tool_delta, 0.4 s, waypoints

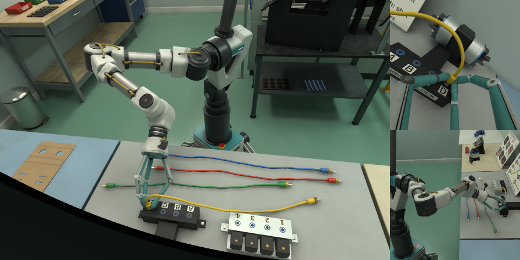R -197 642 349, -15 45 -88, -99 -8 12, 6, tips 0 -18 199, 3 3 196, -6 2 197. Base. Camera 712, -6 70 71, 100 8 0

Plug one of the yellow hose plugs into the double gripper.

R488498506500498499536t500537485i471481482m534482479 B500500500
